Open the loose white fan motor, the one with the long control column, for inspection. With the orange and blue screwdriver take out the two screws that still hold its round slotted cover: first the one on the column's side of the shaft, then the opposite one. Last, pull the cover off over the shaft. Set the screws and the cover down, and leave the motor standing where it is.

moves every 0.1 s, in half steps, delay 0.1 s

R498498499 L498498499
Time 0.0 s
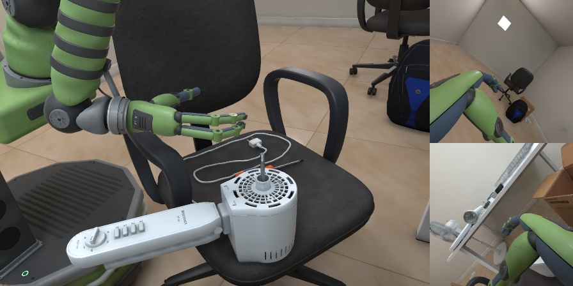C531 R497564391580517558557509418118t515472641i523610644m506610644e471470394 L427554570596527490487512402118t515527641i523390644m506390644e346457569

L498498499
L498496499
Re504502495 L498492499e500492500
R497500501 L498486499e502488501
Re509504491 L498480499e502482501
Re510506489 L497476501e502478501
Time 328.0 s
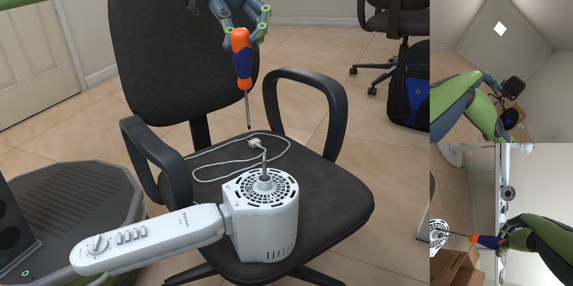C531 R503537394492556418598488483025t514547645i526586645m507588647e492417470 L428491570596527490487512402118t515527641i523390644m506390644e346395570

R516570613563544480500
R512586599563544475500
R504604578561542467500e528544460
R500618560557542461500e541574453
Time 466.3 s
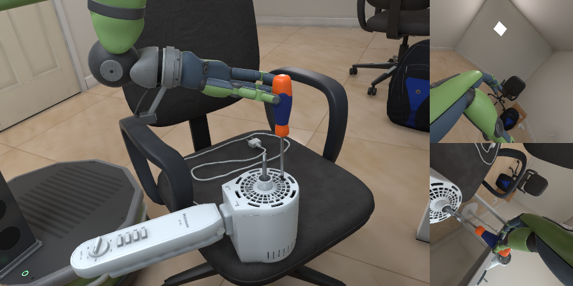C531 R520554377590513459538524589021t525549646i523587645m505582647e480446387 L427491570596527490487512402118t515527641i523390644m506390644e346395570

R503510466497408505500
R507512468496408505500
R512512470496408505500
R515512474496414505500
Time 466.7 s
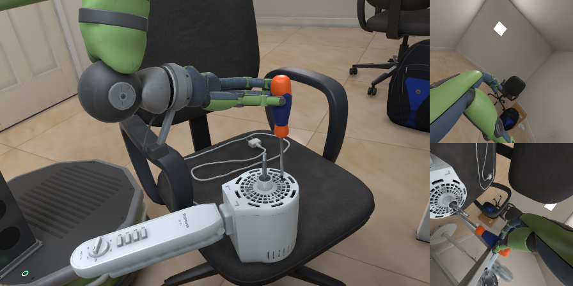C531 R522554374599513505492524597021t525549646i523587645m505582647e479451384 L427491570596527490487512402118t515527641i523390644m506390644e346395570

R511512483496436505500
hold
hold
R496512500495494502500
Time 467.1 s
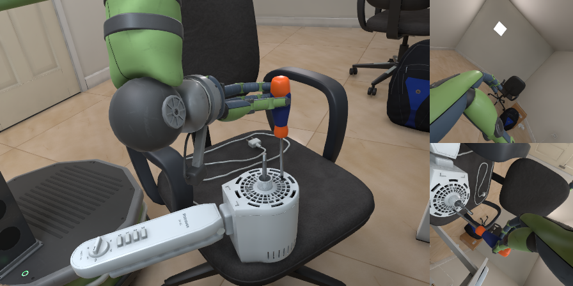C531 R524554373592513536462524589021t525549646i522587645m505582647e478460383 L427491570596527490487512402118t515527641i523390644m506390644e346395570

R496512500495496502500
hold
hold
R497508501495502502500
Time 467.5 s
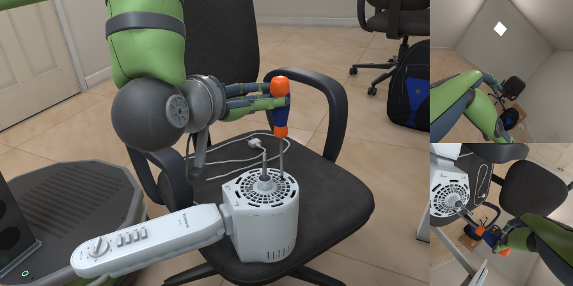C531 R524554373592514538460524588021t525549646i522587645m505582647e478460383 L427491570596527490487512402118t515527641i523390644m506390644e346395570

R498504504495506502500
R499500506496512500500
R499496506496514500500
R500490504
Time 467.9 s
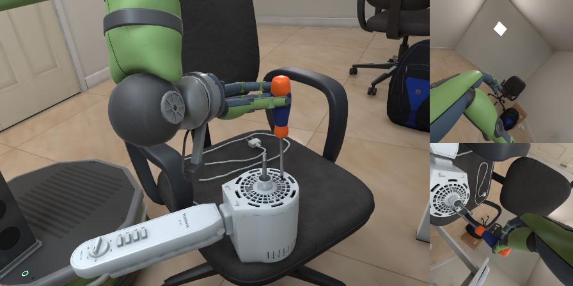C531 R524554373593514534464524590020t526549645i523587645m505582647e478458384 L428491570596527490487512402118t515527641i523390644m506390644e346395570

R497484505497510501500
R493484510498530499500
R486484515498558499500
R481490526500588500500
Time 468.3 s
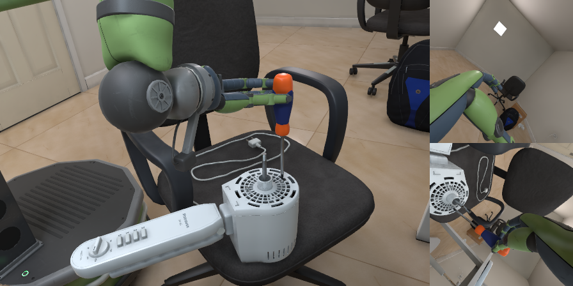C531 R524552374596515523474525593020t527549645i524587645m506582647e479454384 L428491569596527490487512402118t515527641i523390644m506390644e346395570

R478494532500606500500
R480498537502612501500
R482498536501610503500
R487500536501606503500e508480515
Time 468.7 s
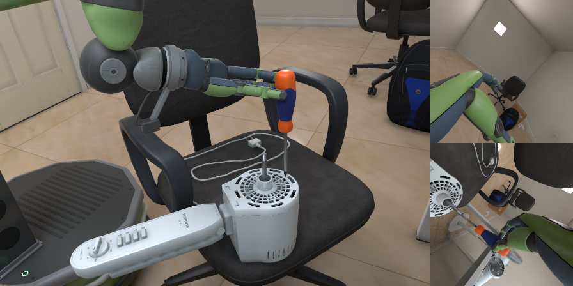C531 R522551376594514468528525593020t527549645i524587645m506582647e480443387 L427491570596527490487512402118t515527641i523390644m506390644e346395570

R492500534499604502500e512496517
R497500534500602500500e518510522
R504498533500602500500e525516530
R507498530502600501500e530522539
